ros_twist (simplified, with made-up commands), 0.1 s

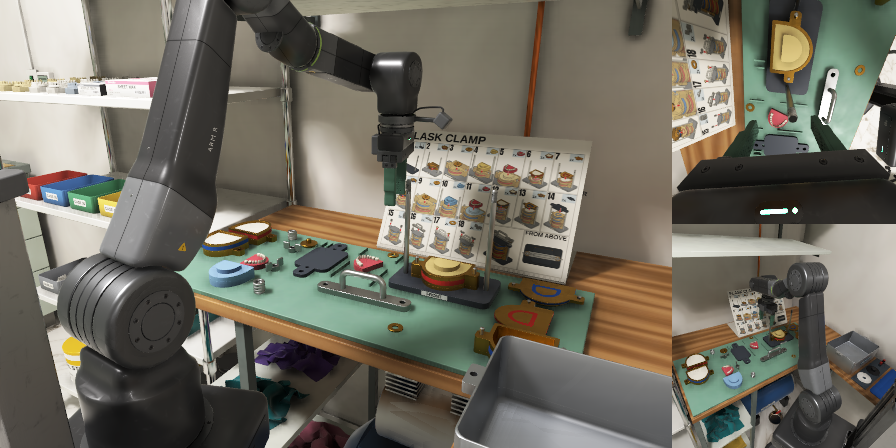R 527 -278 186, 0 0 -100, -99 14 0, 75. Base. Camera -401 -358 448, 92 20 -33, 20 -98 -2

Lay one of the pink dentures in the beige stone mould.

twist: {linear: {x: 0.061, y: 0.134, z: -0.205}, angular: {x: 0.00, y: 0.01, z: -1.25}}
gripper: {position: 0.075}
cmd_vel: {linear: {x: 0.000, y: 0.000}, angular: {z: 0.00}}
